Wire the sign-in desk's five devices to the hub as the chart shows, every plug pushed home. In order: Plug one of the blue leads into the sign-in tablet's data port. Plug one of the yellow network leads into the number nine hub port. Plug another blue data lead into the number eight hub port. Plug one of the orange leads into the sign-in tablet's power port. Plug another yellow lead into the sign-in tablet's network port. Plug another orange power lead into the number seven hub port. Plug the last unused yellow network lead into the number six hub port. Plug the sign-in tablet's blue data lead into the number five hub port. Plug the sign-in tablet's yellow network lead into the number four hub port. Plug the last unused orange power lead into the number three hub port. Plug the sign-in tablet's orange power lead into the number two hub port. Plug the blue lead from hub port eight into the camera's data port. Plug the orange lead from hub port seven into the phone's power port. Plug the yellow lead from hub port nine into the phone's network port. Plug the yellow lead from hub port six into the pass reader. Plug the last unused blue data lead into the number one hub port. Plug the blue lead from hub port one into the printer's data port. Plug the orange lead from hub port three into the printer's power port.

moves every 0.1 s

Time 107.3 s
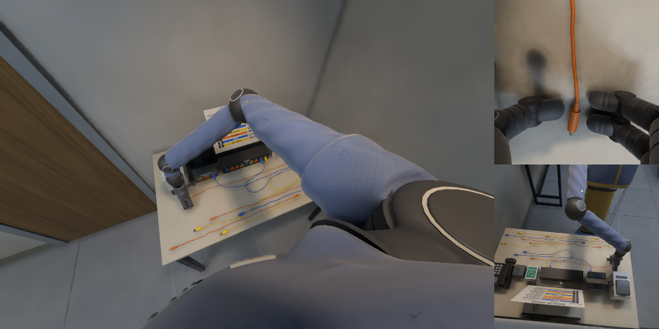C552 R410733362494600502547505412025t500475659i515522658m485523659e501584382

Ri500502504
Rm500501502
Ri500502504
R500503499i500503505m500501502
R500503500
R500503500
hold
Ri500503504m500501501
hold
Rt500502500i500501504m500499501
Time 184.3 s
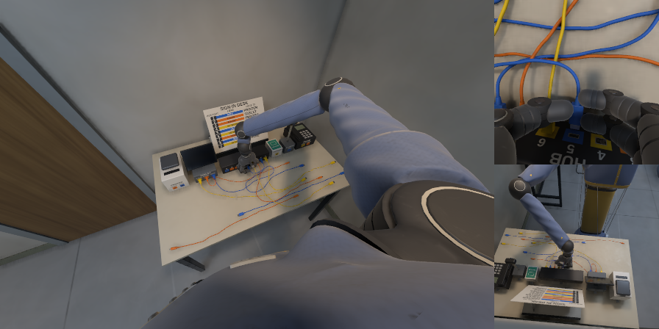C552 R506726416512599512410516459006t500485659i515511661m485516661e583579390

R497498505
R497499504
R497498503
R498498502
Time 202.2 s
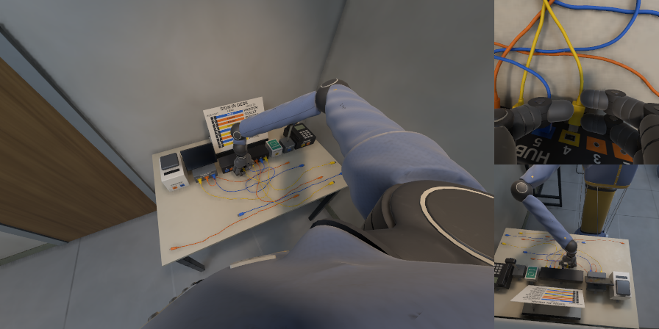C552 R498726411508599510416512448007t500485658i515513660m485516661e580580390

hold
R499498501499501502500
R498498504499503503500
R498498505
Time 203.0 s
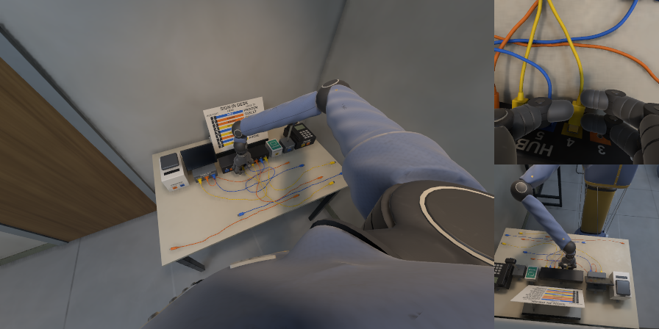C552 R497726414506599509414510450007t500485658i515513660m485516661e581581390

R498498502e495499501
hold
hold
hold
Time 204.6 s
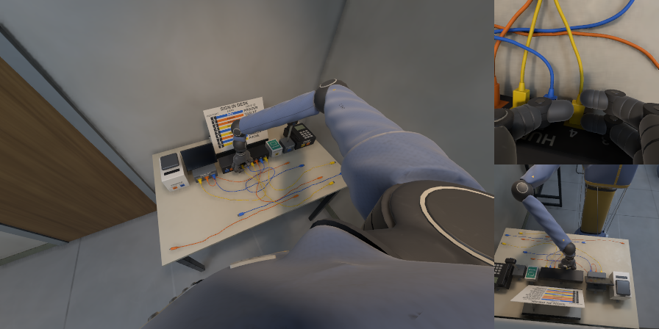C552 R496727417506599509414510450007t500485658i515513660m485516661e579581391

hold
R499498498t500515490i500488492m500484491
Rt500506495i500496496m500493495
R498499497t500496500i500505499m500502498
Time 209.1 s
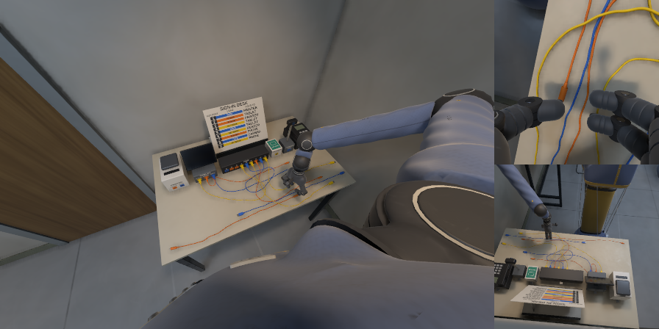C552 R571715369507600500442504581026t500475658i515523660m485524660e654570351

R516514489501512501500
R508507493501507500500
R502501497
hold
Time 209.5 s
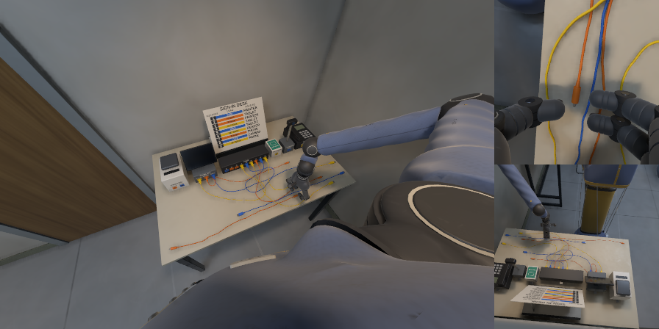C552 R575719367506600500452503588026t500475658i515523660m485524660e657570348

R499499499500500500500
hold
R500498498
R499504497500500501500e500499500
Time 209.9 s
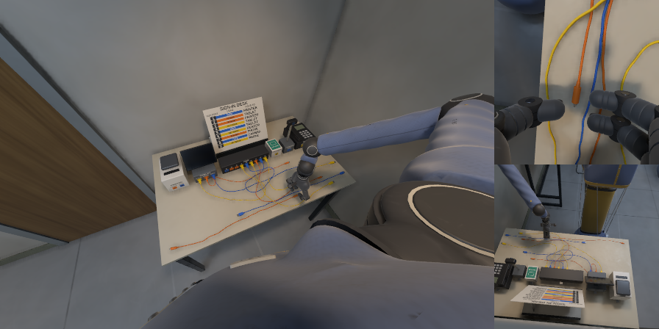C552 R575719366506600500452503588026t500475658i515523660m485524660e657570348

R496514494499500502500
R495520493499499502500
R496521495499499502500
R498517497
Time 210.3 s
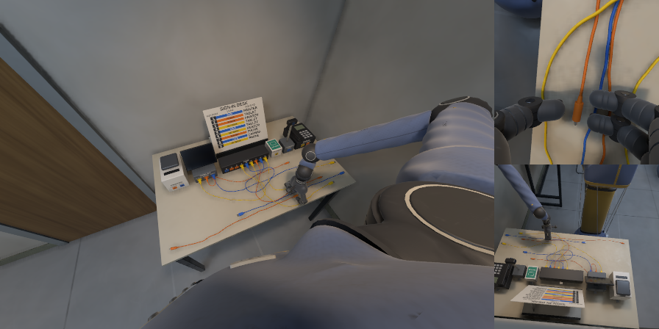C552 R574728365503600498451503587026t500475658i515523660m485524660e655574350

R499512498500500501500
R500507497
R502502494501501501500
R502499494501502499500
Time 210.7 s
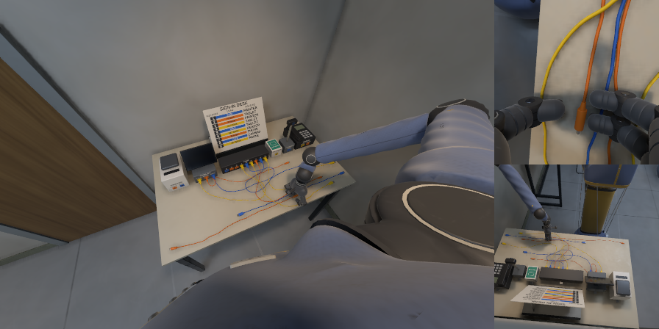C552 R575731363503600499452502588026t500475658i515523660m485524660e655575349

R500499496502501497500
R498502498
R499507498
R500507499
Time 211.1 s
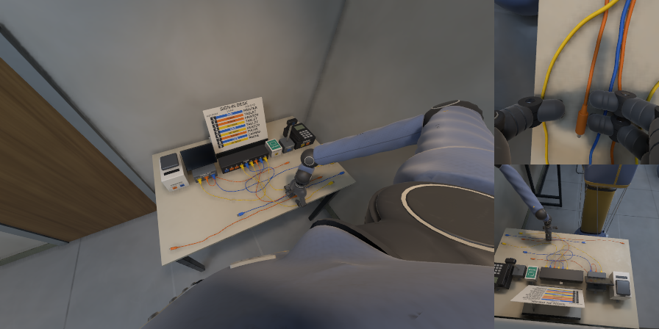C552 R574733363505600500453502588025t500475658i515523659m485523660e654577351

hold
R500502498500500499500
Rt500500501
Ri500501503
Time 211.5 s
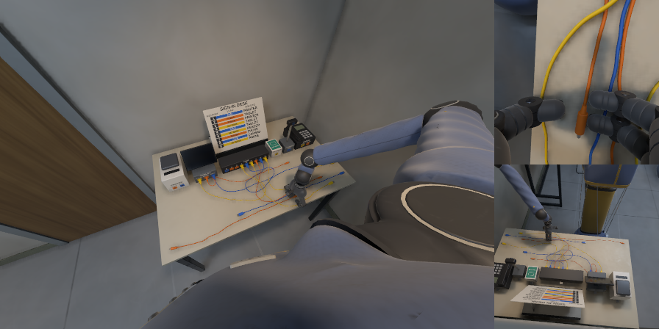C552 R574733363505600501453502588025t500475658i515523658m485523660e653577351

Rt500505501i500497502m500496501
hold
Ri500496501m500495500
Rt500503500i500496501m500495500
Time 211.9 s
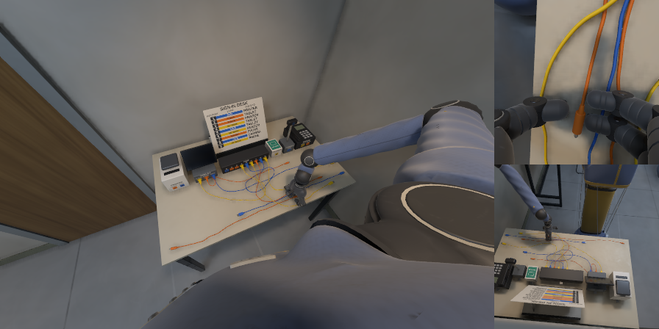C552 R574733363505600501453502588017t500480659i515520659m485520660e654577351

Rt500503500i500496501m500495500
Rm500495500
Rt500503500i500496501m500495500
Rt500503500m500495500
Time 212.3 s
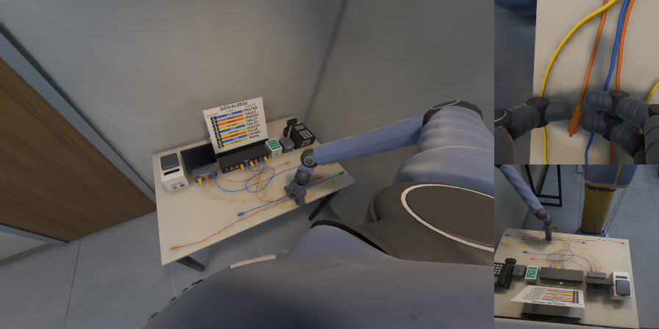C552 R574733363505600501453502588010t500483658i515516659m485515660e654577351

Rt500503500i500497501m500495500
Rt500503500i500497501m500495500
Rt500499500i500496501m500499500
Rt500498500
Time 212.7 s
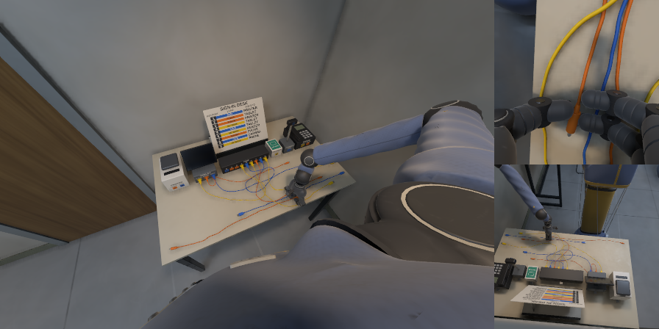C552 R574733363505600501453502588006t500485658i515514659m485513660e654577351

Ri500496501m500501500
Ri500496501
hold
Ri500496501
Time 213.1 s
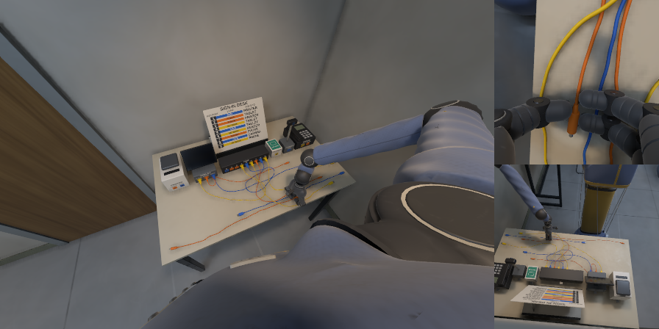C552 R574733363505600501453502588007t500483658i515511659m485513660e654577351

Ri500496501
hold
Ri500496501
Ri500496501
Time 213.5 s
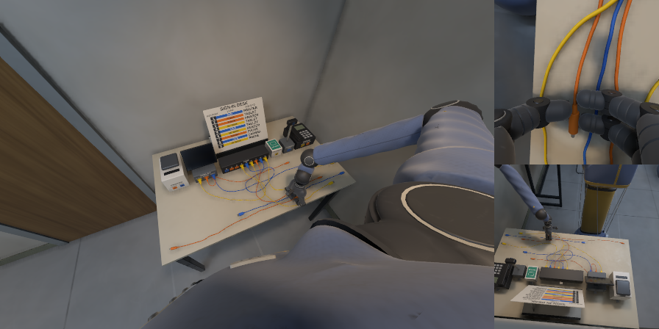C552 R574733363505600501453502588005t500483658i515509659m485513660e654577351

hold
Ri500496501
Ri500496501
Ri500496501
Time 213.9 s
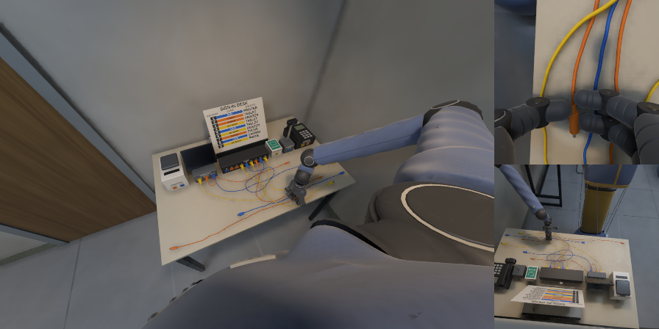C552 R574733363505600501453502588004t500483658i515506659m485513660e654577351

Rt500501500i500501501m500499500
Rt500508497i500496498m500494498
Rt500514493i500491495m500489495
Rt500517489i500487492m500486492
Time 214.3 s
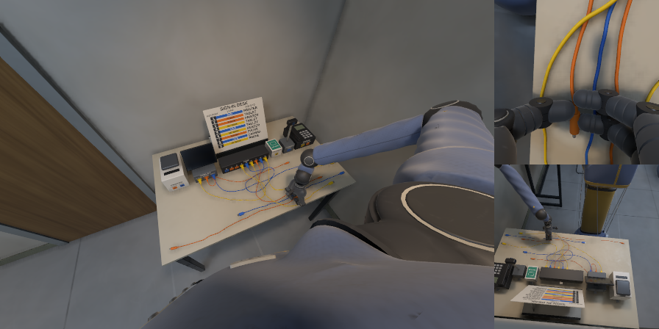C552 R574733363505600501453502588000t500487657i515505658m485512660e653577351

Rt500516490i500487493m500486492
hold
Rm500486493
hold
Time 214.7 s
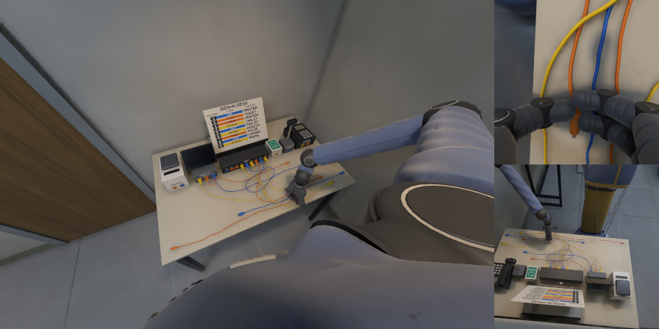C552 R574733363505600501453502588000t500488657i515504658m485512659e653577351

hold
R501502498m500485493
hold
hold
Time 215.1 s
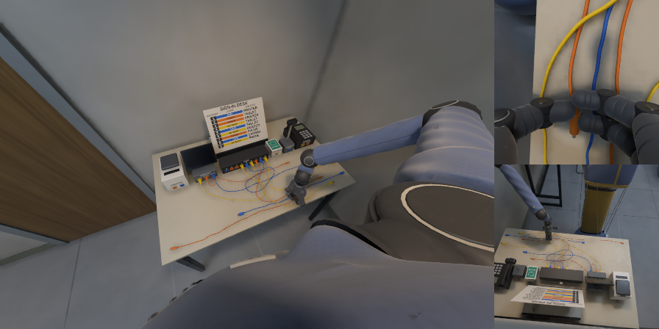C552 R574733363505600501453502588000t500488657i515504658m485512659e653577351

hold
hold
R500500498
R500496498e500497501
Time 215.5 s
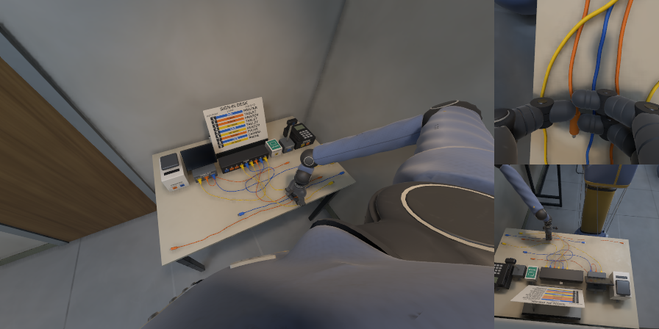C552 R574733363505600501453502588000t500487658i515504658m485512659e653577351

R500490498e503494499
R500483498t500515491i500489494m500486493e506490497
R499477498t500512493i500491496m500489495
R499473499t500508495i500494497m500491496
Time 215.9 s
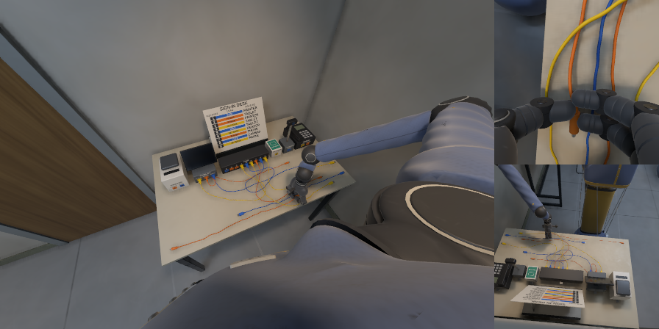C552 R574726363505600500453502588000t500487658i515504659m485512660e655573350

R499478499i500494497
R500489500t500509495m500491496
R500497499t500508495m500492496
Ri500494497
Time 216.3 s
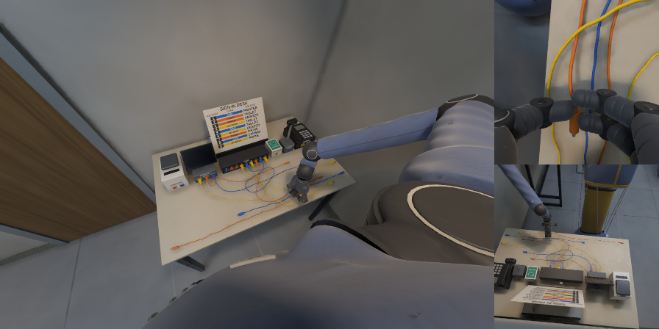C552 R575722363505600500453502588000t500487658i515504659m485512660e657571349

hold
hold
hold
R493488502499495500500
R485478505499490499500
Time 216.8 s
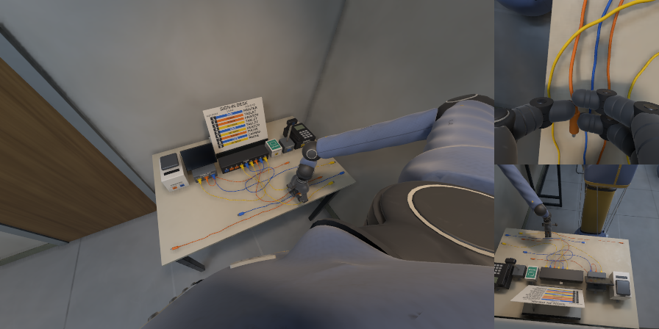C552 R573720363505600500450503587000t500487658i515504660m485512660e656571349

R478471508498487498500t500509495m500491496
R472469511498484498500t500511494i500492495m500490495
R467471513498482498500t500513492i500491494m500488494e473493527
R463476514498482497500t500514491i500489493m500487493e466497532
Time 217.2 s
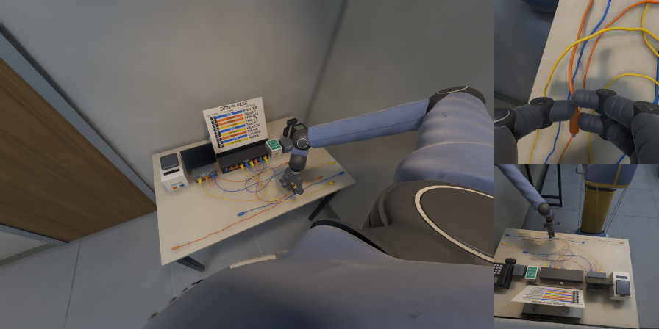C552 R562708368507600499432506573000t500487658i515504660m485512660e649569357

R459482517498482497500t500516490i500488492m500485492e462501533
R457488516498482497500t500514491i500490493m500487493e457502534
R456493517498482497500i500490494
R456497517498482496500t500512493i500491495m500489495e451502533
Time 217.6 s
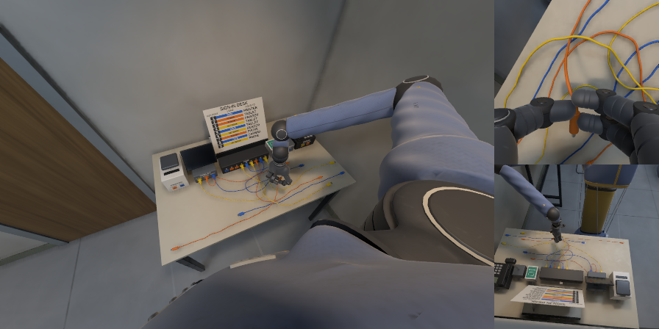C552 R545703376512599498415511551000t500487659i515503659m485511660e630569372

R456498517499482497500t500509495i500494497m500491496e446492533
R456498517500482497500t500510494i500493496m500490495e446490530
R456498517500482497500m500491496e448495525
R457499516499482497500t500511493i500492495m500489495e444492523
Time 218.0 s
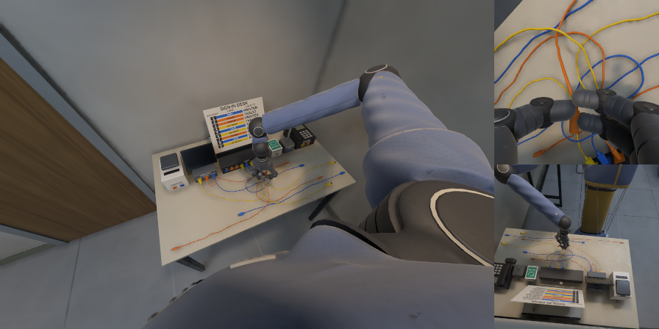C552 R528703383516599500405515529000t500487659i515504660m485512661e606566385

R457500516500482497500t500513492i500490494m500488494e440486522
R457504516500482497500t500515491i500489493m500486493e442491518
R459510516500482497500t500516489i500488492m500485492
R462517515501482497500t500518488i500486491m500484491
